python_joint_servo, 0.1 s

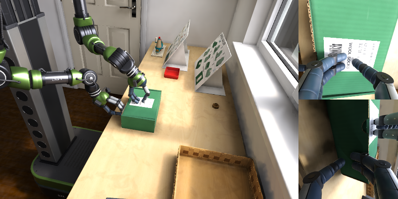R joints -46 -23 100 -16 -64 53, 385 -71 46, 87 -2 -50, 50 -1 87, 11, tips 0 -15 145, 12 13 146, -12 14 147. L joints -39 -2 96 -34 -58 -132, 469 -13 95, 15 0 -99, 99 1 15, 11, tips 0 16 146, 12 -12 146, -12 -13 146. Torso joints 680. Base. Camera 650 -796 698, -14 79 -60, 98 21 5
right.servo_j([-0.809, -0.400, 1.746, -0.287, -1.124, 0.932])
right.gripper.move(0.011)
right.move_thumb(0.000, -0.015, 0.145)
right.move_index(0.012, 0.013, 0.146)
right.move_middle(-0.012, 0.014, 0.147)
left.servo_j([-0.686, -0.034, 1.683, -0.598, -1.019, -2.297])
left.gripper.move(0.011)
left.move_thumb(0.000, 0.016, 0.146)
left.move_index(0.012, -0.012, 0.146)
left.move_middle(-0.012, -0.013, 0.146)
torso.move(0.680)
base.move(0.000, 0.000, 0.000)

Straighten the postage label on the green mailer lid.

right.servo_j([-0.803, -0.394, 1.745, -0.283, -1.128, 0.925])
right.gripper.move(0.018)
right.move_index(0.012, 0.021, 0.149)
right.move_middle(-0.012, 0.017, 0.147)
left.servo_j([-0.714, -0.070, 1.702, -0.613, -1.032, -2.261])
left.gripper.move(0.026)
left.move_index(0.012, -0.030, 0.151)
left.move_middle(-0.012, -0.023, 0.149)
